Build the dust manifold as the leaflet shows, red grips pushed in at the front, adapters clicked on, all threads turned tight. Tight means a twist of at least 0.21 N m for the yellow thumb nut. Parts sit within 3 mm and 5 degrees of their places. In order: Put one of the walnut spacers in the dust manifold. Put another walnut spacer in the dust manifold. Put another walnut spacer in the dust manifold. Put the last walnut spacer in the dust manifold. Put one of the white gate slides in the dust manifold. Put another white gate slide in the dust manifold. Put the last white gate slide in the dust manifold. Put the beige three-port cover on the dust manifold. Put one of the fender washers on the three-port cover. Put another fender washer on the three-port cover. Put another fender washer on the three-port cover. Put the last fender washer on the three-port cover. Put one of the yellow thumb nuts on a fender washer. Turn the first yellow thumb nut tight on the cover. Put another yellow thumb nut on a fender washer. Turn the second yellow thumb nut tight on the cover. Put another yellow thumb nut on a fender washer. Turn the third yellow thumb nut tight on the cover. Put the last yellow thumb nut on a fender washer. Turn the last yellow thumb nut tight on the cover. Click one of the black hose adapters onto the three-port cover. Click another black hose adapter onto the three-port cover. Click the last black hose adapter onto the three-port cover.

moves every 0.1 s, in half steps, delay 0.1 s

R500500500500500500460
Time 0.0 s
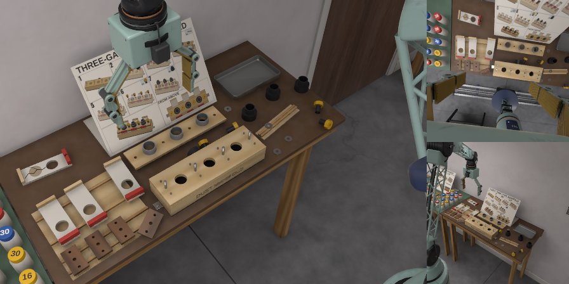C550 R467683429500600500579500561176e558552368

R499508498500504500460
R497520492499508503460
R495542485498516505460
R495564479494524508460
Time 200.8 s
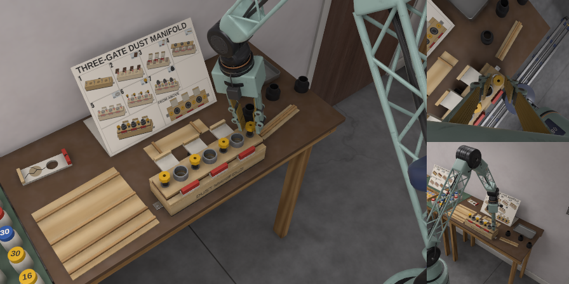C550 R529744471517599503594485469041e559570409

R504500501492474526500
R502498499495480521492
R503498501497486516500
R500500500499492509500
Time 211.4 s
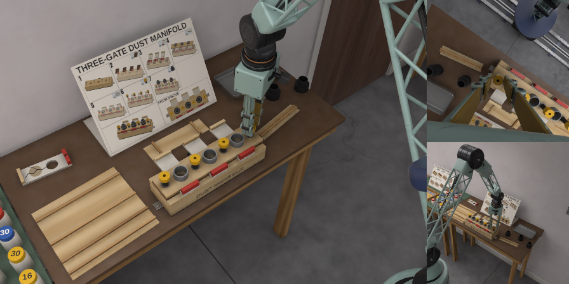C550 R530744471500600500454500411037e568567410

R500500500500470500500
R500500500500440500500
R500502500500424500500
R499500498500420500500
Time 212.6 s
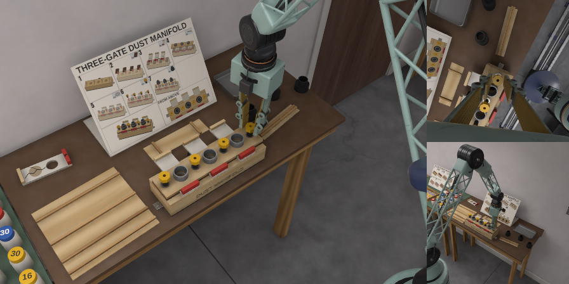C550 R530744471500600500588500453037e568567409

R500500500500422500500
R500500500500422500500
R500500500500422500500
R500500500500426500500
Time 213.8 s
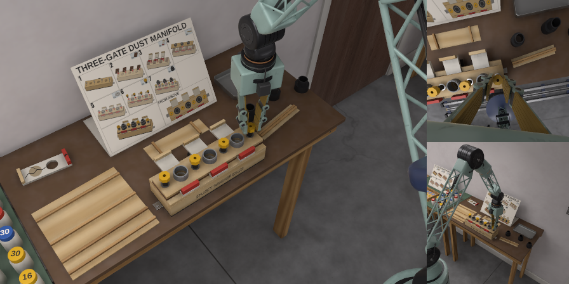C550 R530745471500600500595500531029e568567410

hold
R500500500500504500500
R500500500500526500490
R500500500500554500500
R500500500500568500500
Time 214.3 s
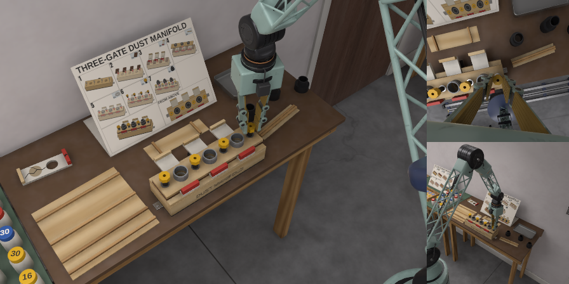C550 R530745471500600500597500524029e568567410

R500500500500572500500
R500500500500572500500
R500500500500570500500
R501500502500548500500
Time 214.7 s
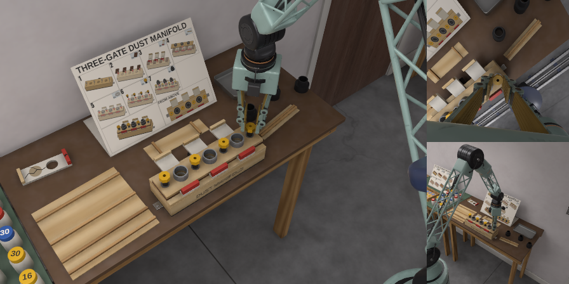C550 R530745471500600500597500475029e568567410

R501500502502522499490
R500500500500508500490
R500500500500504500490
hold
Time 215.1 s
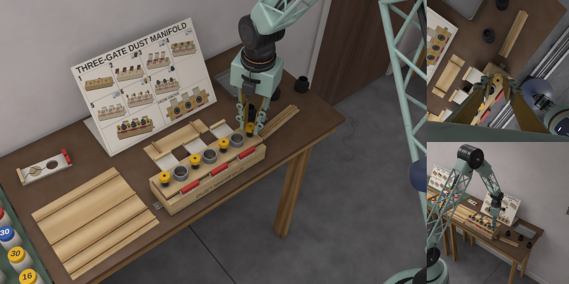C550 R530745471500600500590500456030e568567410

hold
R500500500500502500511
hold
hold
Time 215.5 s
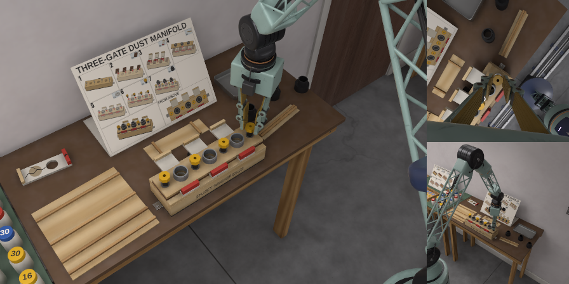C550 R530745471500600500590500456030e568567410

hold
hold
hold
R501496502
R503488503
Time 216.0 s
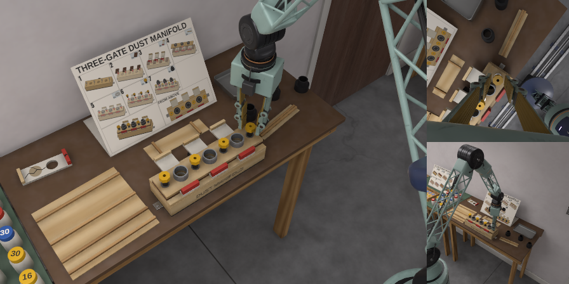C550 R530744471500600500589500455041e568567410

R506484513500496500500
R514486533500490500500
R523498560500484500525
R533512584500478500500
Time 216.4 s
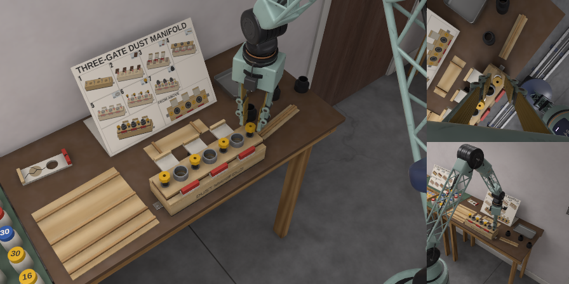C550 R532742476500600500591500459041e570567412

R539522599500472500500
R542526602502470499500
R542526604502472499500
R542528604504472499500
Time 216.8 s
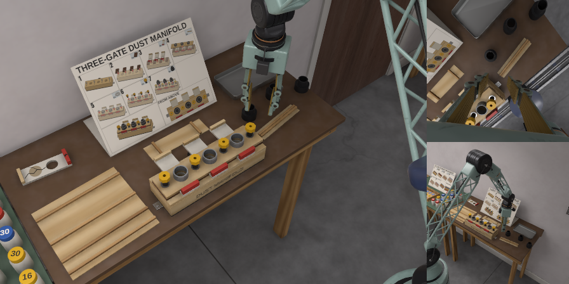C550 R539745494500600498597500476066e573574423

R541530604504472499500
R540528603504472501500
R542526602506472500500
R540526598506472500500
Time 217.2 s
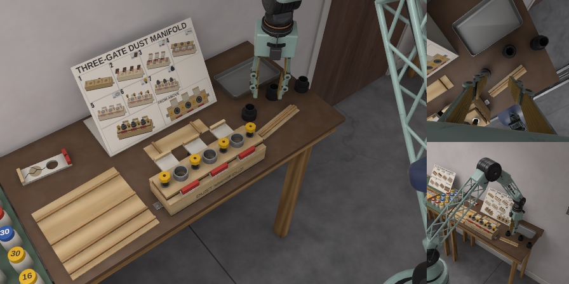C550 R549752519500600498600500500066e579588441

R533522582506476500500
R524516562506484498500
R514508535504490499500
R505502515
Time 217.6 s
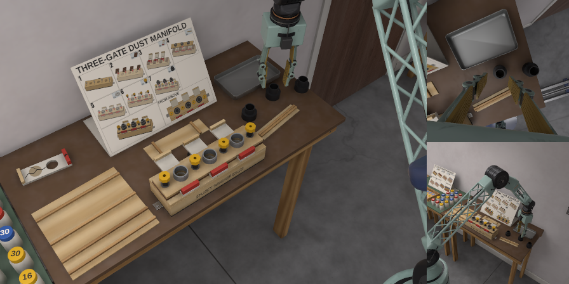C550 R555756535500600498599500515066e582596449

hold
R497500499
hold
hold
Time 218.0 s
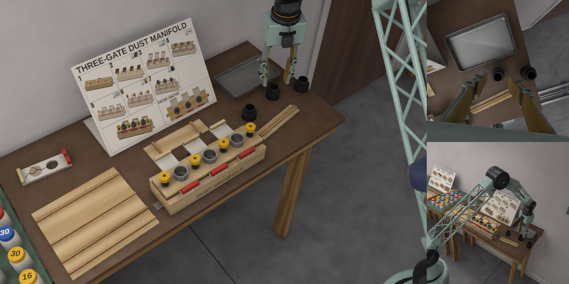C550 R555756535500600499599500516066e581596449

R500514500502500499500
R501530502
R501550502
R501560502
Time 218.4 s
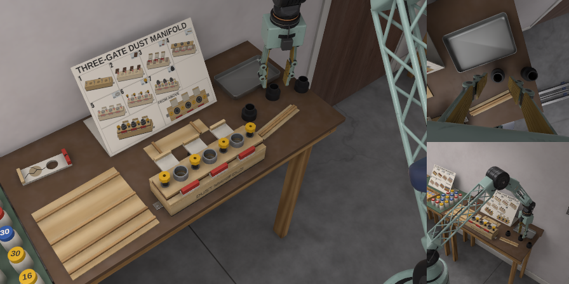C550 R555760536500600500599500516066e581599451

R500552500
R500532500503500501500
R500512500
hold
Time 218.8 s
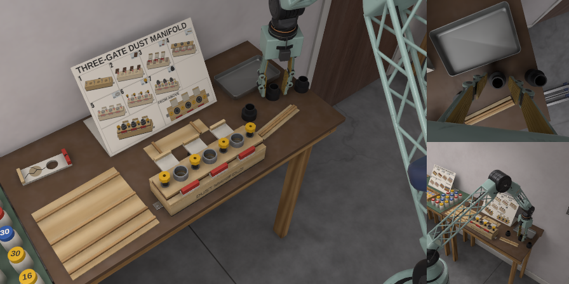C550 R556770536500600500599500516066e580603454

hold
R500498500500500500475
hold
hold
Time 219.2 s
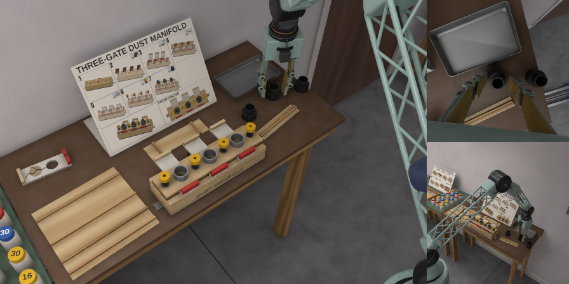C550 R555770536500600501599500516066e580603454

hold
hold
hold
hold
hold
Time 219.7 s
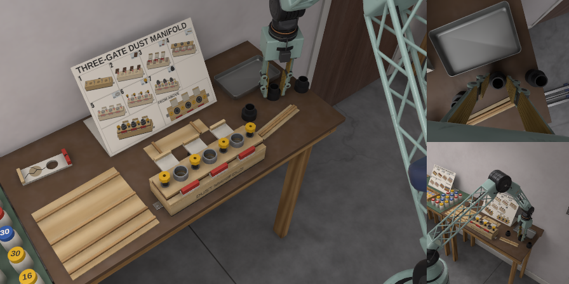C550 R555770536500600501599500516050e580603454

R500498500
R500490500
R500478500
R499460498
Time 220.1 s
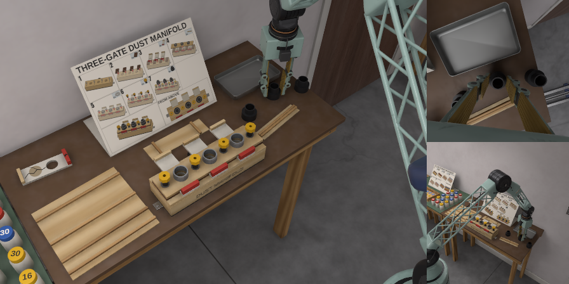C550 R555767536500600501599500516050e580601453

R496448495
R487444481498492501500
R473448465497484499500
R456458441499476498500
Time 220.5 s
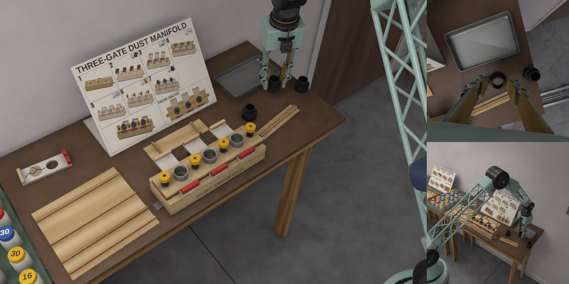C550 R553756532499600501598500522050e580594447

R441466423499468498500
R436472414497464499500
R434474413496462499500
R434474413496462499500
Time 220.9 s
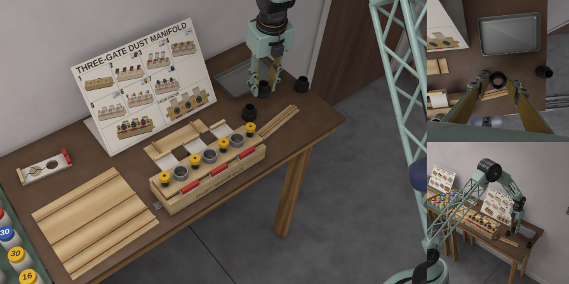C550 R540750515501600502589498546050e573584434

R433472411496462501500
R433474411496464501500
R433474411496464499500
R434474413496462499500
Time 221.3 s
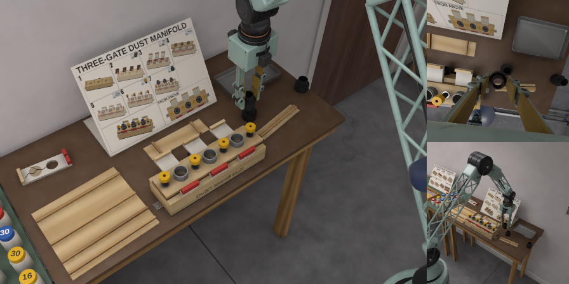C550 R525744496501600503573498569050e566575421

R434472413496462499500
R433472411494462502500
R431474412494462502500
R434474413496464501500
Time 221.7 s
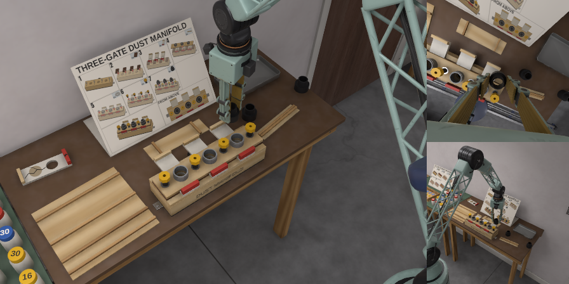C550 R511738477501600502550498586050e559569408

R434474413496464501500
R433474411496462501500
R431474412496462501500
R431474412496462499500
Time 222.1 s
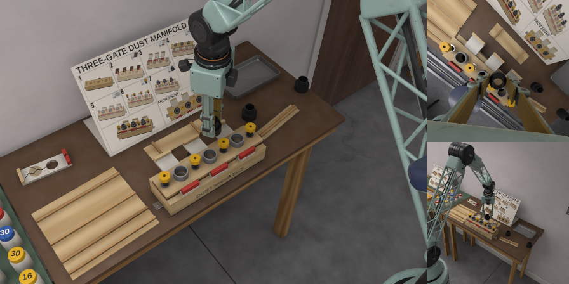C550 R497732458501600503525497597050e554564395

R431474412496462499500
R434476413494464502500
R438484418494466502500
R451512437496472501500
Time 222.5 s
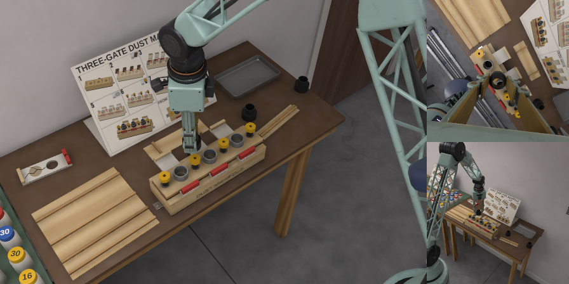C550 R484727440501600502498498600050e549562384

R463540456496480501500
R481564477
R493570492497496503500
R498554501
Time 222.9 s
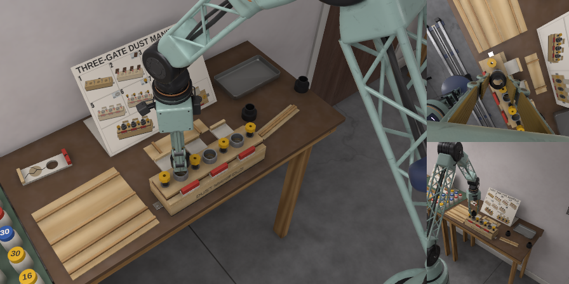C550 R479739433501600501488500599050e541567385

R501530502
R503512501
R500504500
hold
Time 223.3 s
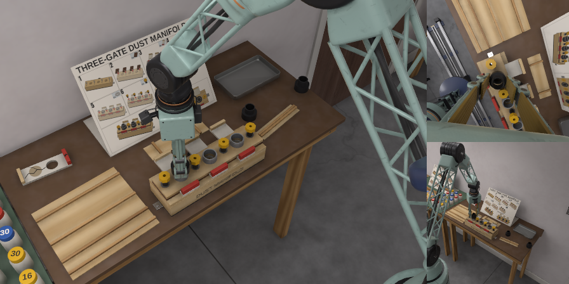C550 R479743433500600500488500599050e540568387

hold
R500502500
hold
R500504500
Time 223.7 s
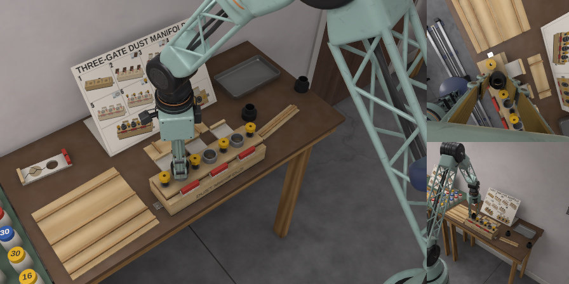C550 R479743433500600500488500599050e539568387

R500506500
R500508500
R502506499
hold
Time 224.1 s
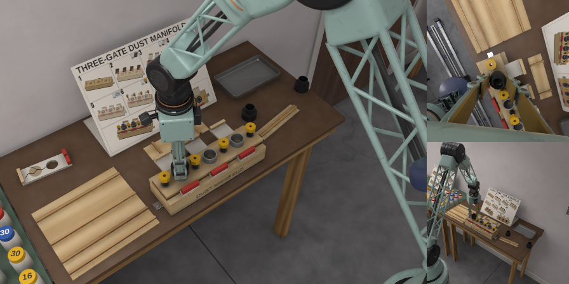C550 R479745433500600500488500599050e539569388

hold
hold
R500504500
R500510500
R498516501
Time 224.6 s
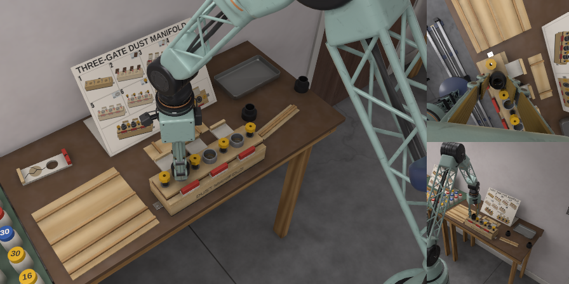C550 R479745433500600500488500599050e538569388

R498520501
R500524500
R500524500
R500520500
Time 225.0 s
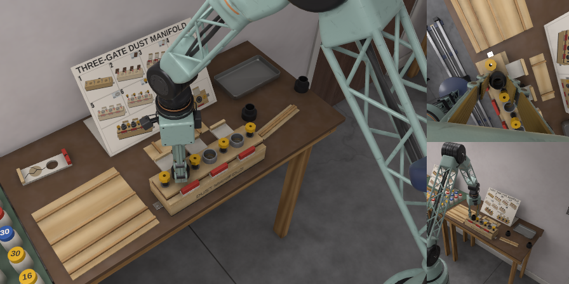C550 R479748433500600500488500599050e537571389

R500522500
hold
hold
R500510500
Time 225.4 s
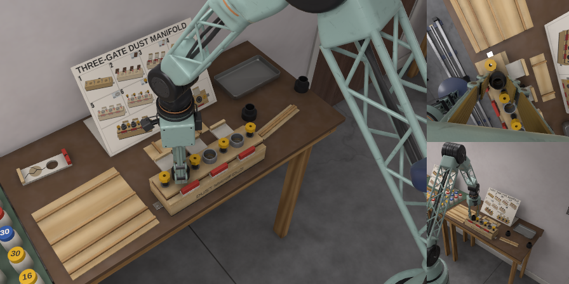C550 R479749433500600501488499599050e537571389

R500506500
R500502500
R500498500
R500496500
hold
hold
R500496500499500498511
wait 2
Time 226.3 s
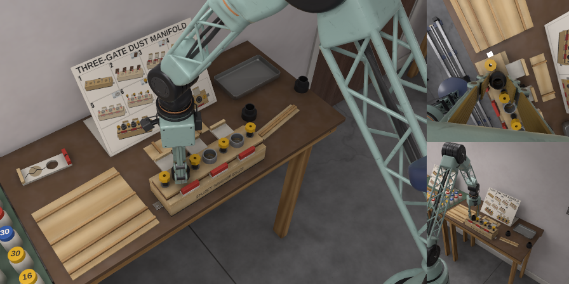C550 R479749433500600500488500599057e537571389

hold
R498496501
R500486500
R500466500
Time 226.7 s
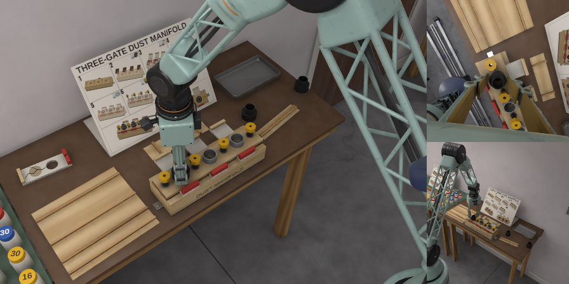C550 R479748433501600500488500599061e537570388

R500446500
R505434507500502500500
R512436517500506500500
R528452537500510500505
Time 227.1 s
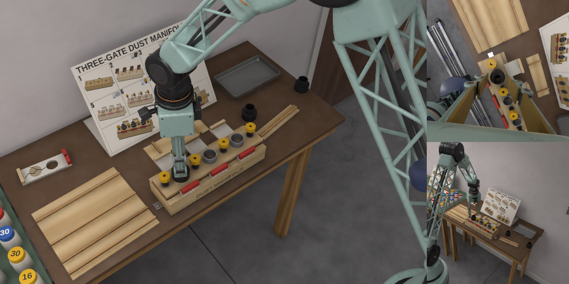C550 R479736434500600501489499599061e544564384

R544480561499516498500
R556506582499522498500
R564520592499526498500
R568522593500526500500
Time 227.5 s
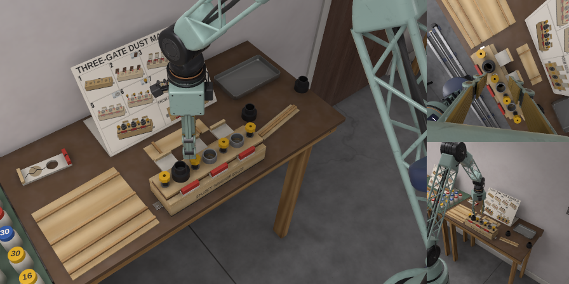C550 R489733448500600500502500600066e550565393

R566522593502526499500
R566524593502526499500
R566522593504526499500
R569522595504526499500
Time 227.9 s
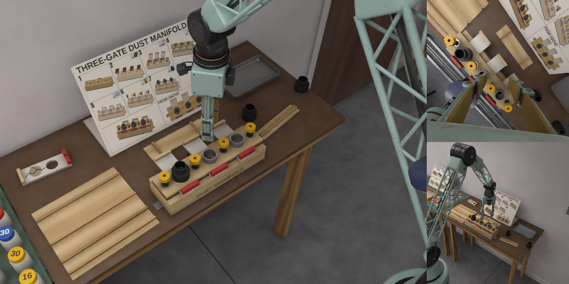C550 R503737468499600499521501598066e557569406

R566522593504526499500
R566524593503526497500
R566524593503526497500
R566524593504526499500
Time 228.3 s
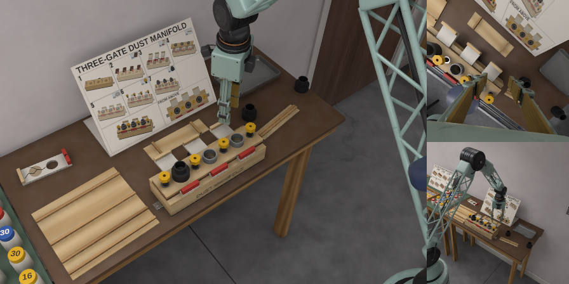C550 R517742487500600498540502592066e563575419

R568524593504526499500
R560530583504524499500
R546546566504518499500
R530552545506512498500
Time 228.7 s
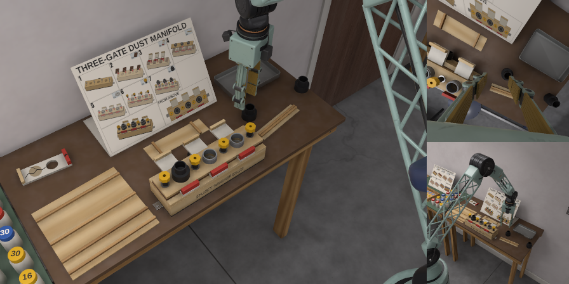C550 R529746504499600498554502584066e568581429

R514546523
R504530505
R500514500504500499500
hold
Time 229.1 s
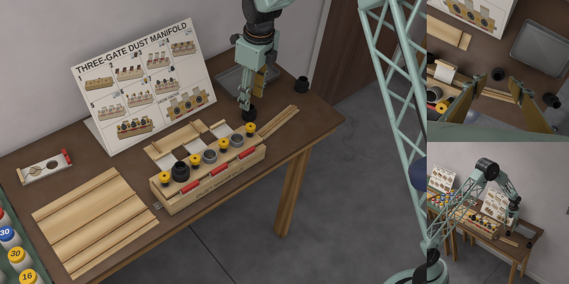C550 R533756510500600499559501581066e568587436

hold
hold
R497508499
R498518501
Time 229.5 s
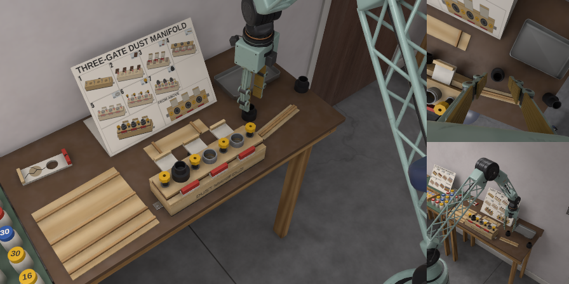C550 R533756510500600500559500581066e568587436

R498534501
R498544501
R498548501
R500546500
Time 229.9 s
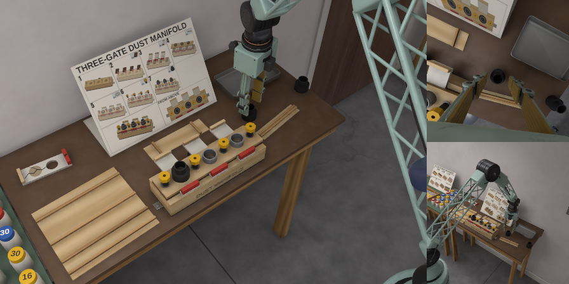C550 R533763510500600500559500581066e566592440

R500532500
R500518500
R500506500
hold
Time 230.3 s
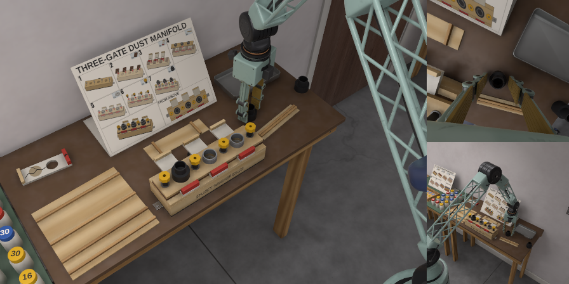C550 R533770511500600500559500581066e565595442

hold
R500500500500500500475
hold
hold
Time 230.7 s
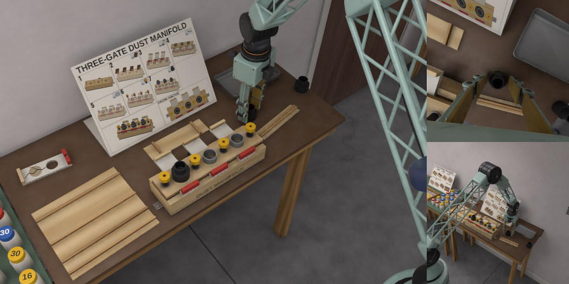C550 R533770510500600500559500581062e565594442

hold
hold
hold
hold
R500492500
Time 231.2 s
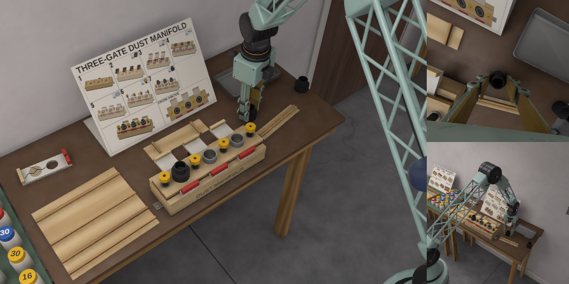C550 R533770510500600500559500581050e565594442

R500480500
R500460500
R499448496
R492442484500494500500
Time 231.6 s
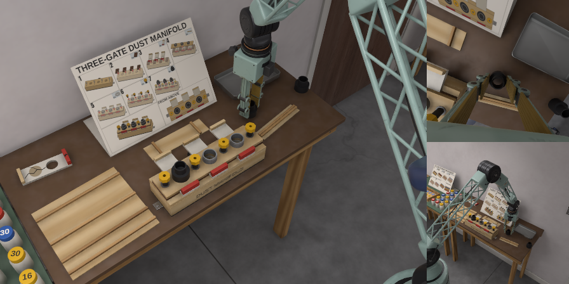C550 R533762510500600501559500581050e566590438

R483442470500488500500
R471448447499482498500
R461452429497476499500
R454456416497472499500
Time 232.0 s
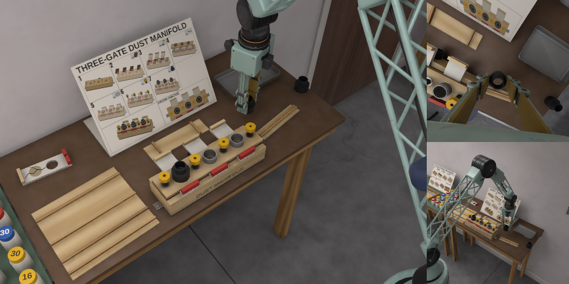C550 R527751500500600502548499588050e565580427

R453456415497470499500
R451456413496470499500
R451454413496470499500
R453456413496470499500
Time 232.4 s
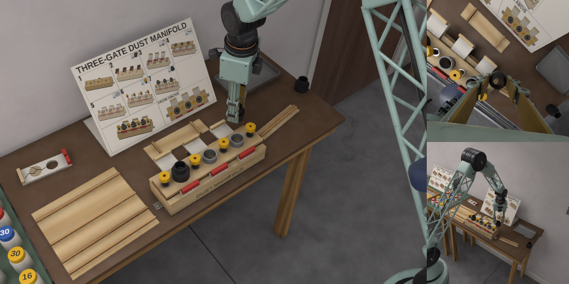C550 R517741481500600502527498596050e562571412

R453456413496470499500
R451456413494470500500
R451456413494470500500
R453462415496472501500
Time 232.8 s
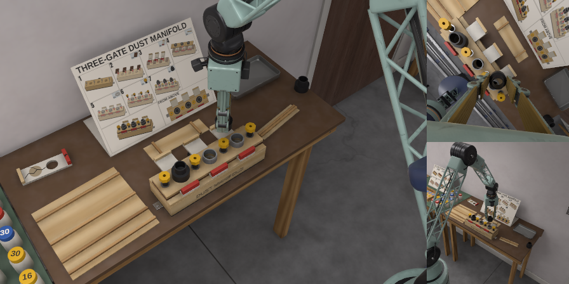C550 R507732463501600502505498600050e559563397

R456472422496474501500
R466504440496478501500
R476536462496486499500
R487562481496494501500
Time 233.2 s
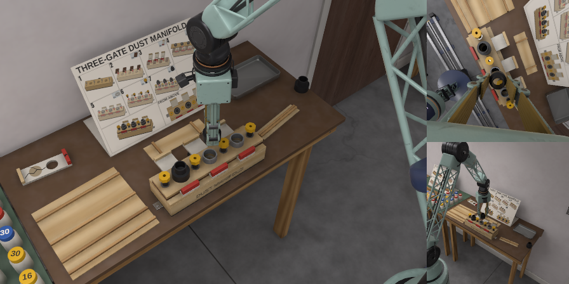C550 R499732449501600502489498599050e556561390

R495566493496498501500
R500552500
R501528502
R502510499
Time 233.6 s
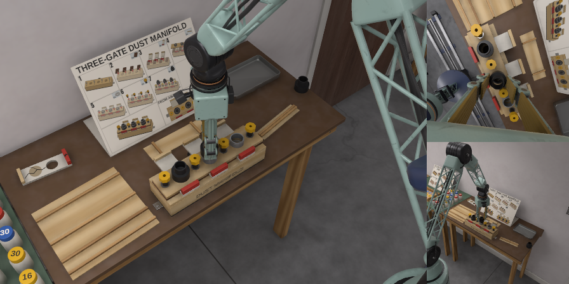C550 R499742449500600500489500599050e551566396

hold
hold
hold
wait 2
R501502502
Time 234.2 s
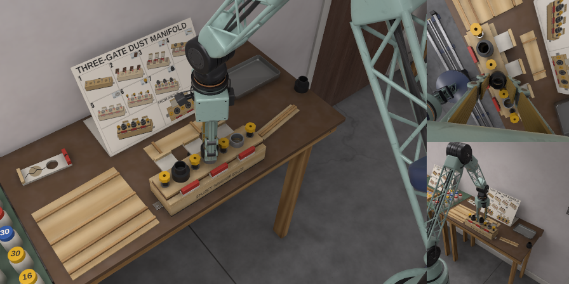C550 R499743448500600500489500599050e551566396

R501506502
R500508500499500498500
R500508500
R498506501
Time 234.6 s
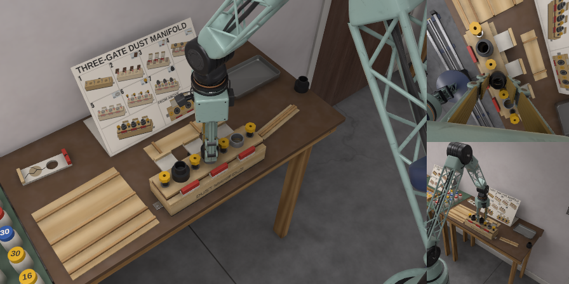C550 R499744449501600500489500599050e550567396

hold
R500500500
hold
hold
